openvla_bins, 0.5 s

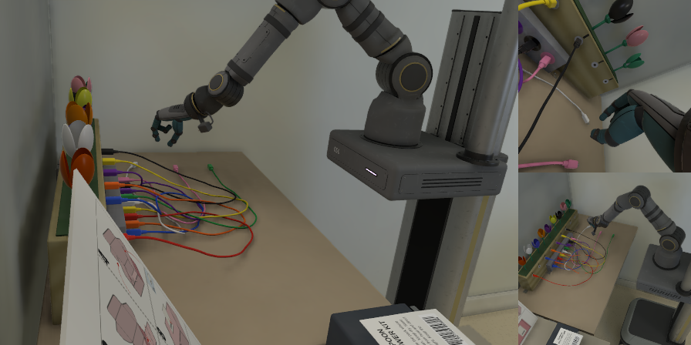R -233 -79 1124, -31 73 61, -93 -36 -3, 10, tips 12 23 105, 13 55 105, 5 36 62. Base. Camera 413, 10 -94 -33

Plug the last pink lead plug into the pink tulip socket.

139 148 160 193 100 84 32 128 128 128 128 128 128 128 128 128 128 128 128
